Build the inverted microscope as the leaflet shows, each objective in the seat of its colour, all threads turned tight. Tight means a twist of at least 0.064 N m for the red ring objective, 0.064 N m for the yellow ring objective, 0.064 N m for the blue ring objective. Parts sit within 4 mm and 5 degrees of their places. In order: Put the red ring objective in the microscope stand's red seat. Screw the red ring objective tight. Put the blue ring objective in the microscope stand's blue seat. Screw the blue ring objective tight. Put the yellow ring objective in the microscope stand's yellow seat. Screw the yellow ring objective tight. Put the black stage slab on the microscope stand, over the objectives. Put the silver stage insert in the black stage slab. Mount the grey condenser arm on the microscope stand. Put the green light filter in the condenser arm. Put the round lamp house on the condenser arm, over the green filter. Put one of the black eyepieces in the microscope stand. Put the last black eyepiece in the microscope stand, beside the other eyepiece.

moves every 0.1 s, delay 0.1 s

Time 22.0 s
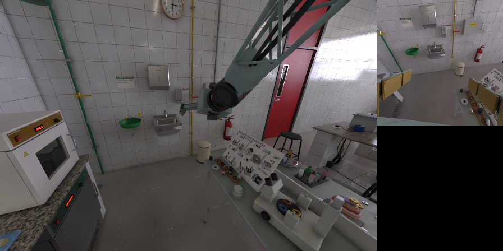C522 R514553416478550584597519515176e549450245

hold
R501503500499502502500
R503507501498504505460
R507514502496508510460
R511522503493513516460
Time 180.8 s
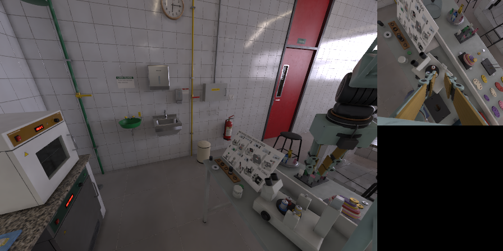C522 R633590357518596521593490465029e551450261

hold
hold
hold
hold
B495500500
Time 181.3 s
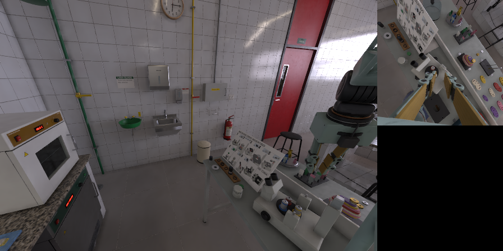C522 R633590357518596521593490465029e551450261

B486500500
B476500500
B467500500
B460500500
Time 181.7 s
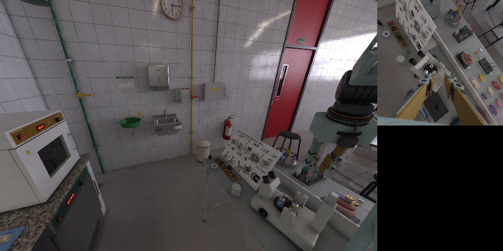C522 R633590357519596521593490465029e552450259

B453500500
B446500500
B441500500
B439500500
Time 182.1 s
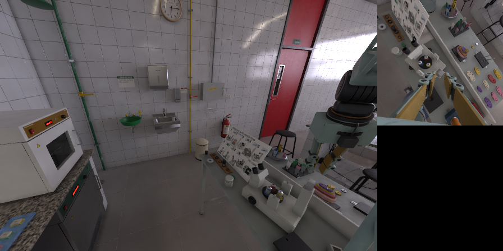C522 R633590357519596521593490465029e552450258

B438500500
B437500500
B438500500
B441500500
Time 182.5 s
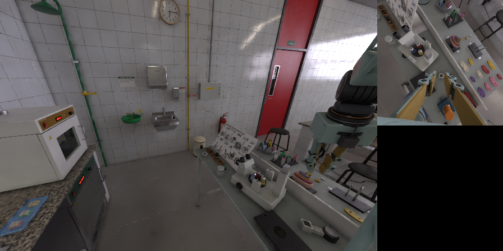C522 R633590357518596521593490465029e552450257

B446500500
B452500500
B458500500
B466500500
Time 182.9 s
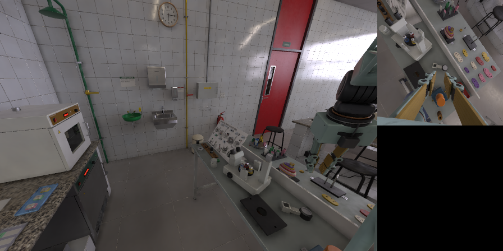C522 R633590357518596522593490465029e552450259

B474500500
B484500500
B493500500
hold
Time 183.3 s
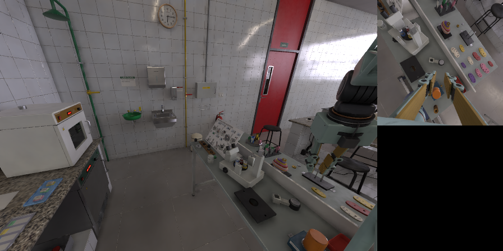C522 R633590357518596522593490465029e551450261

hold
hold
hold
hold
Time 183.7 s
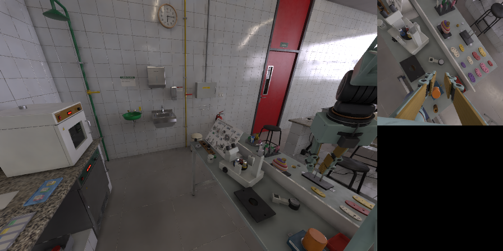C522 R633590357518596521593490465029e551450261

R497504502499496500500
R494508506498491499540
R489515511496483499540
R483522514494475499540
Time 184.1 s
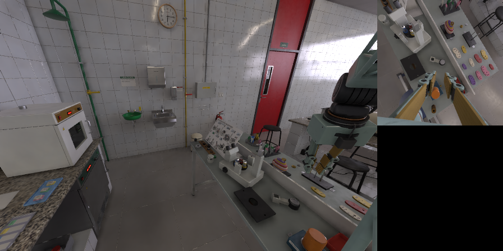C522 R630593359517596521597488479032e553450264

R480528518492469498540
R476529520492466498540
R475531521493465499532
R476531521494464500500
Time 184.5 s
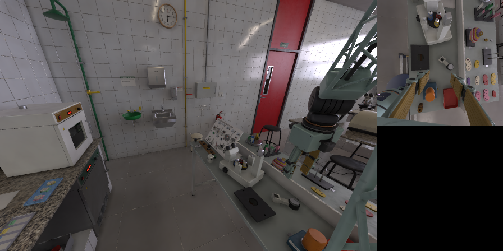C522 R620606368512598515594484530088e560452276

R476531522494464500500
R476531521494464500500
R476531521495464501500
R476531521496464501500
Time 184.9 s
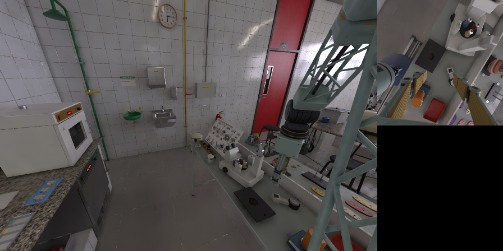C522 R609620377506599509563489577091e565455293

R476532521496464501500
R475532521496464501500
R476532522497464502500
R476531522497464502500
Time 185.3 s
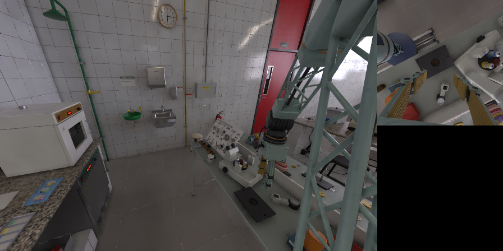C522 R598635386503600503512497599091e568461311

R479530520498468502500
R481529517499473502500
R487525511500481502500
R492521507501489501500
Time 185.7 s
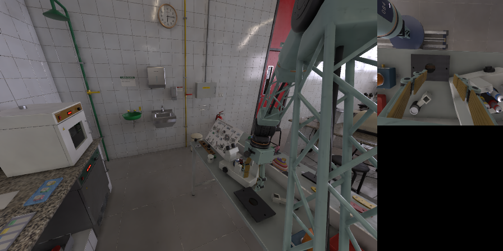C522 R590647393501600499470501595091e569468327

R497514503501495501500
R499508500
hold
hold
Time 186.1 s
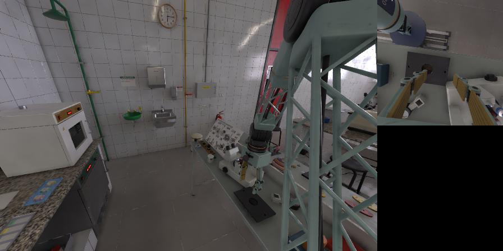C522 R589652394500600500465501594091e570470331

hold
R500497500
R499494500
R499495500
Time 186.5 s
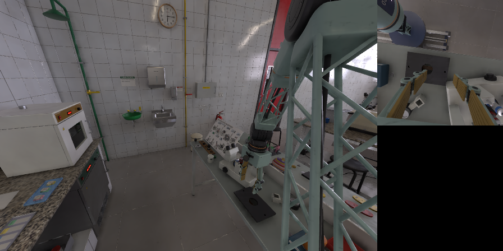C522 R589650394500600500466500594091e569469329

R499498501
R499501501501501500500
R499503500
R500504500
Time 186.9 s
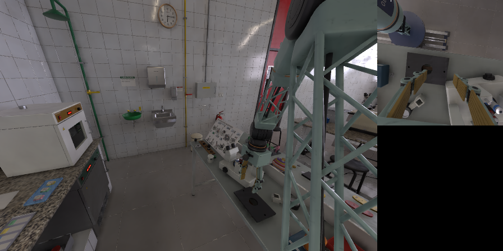C522 R589650394500600501467499594091e569469329

R500504500
R500503500
hold
hold
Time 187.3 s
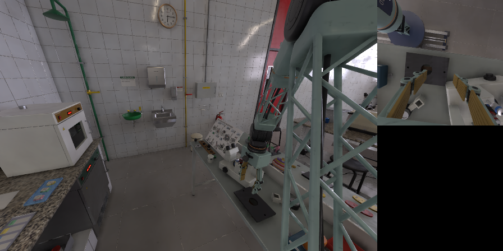C522 R589652394500600501467499594091e569469330

hold
R500504500
R500509500
R499517500499500500500
R499523499
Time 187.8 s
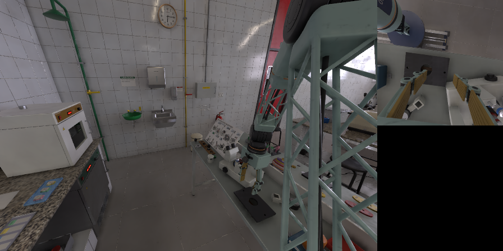C522 R589655394500600501467499594091e570471334

R499527499
R499526499
R499521499500499500500
R499515499
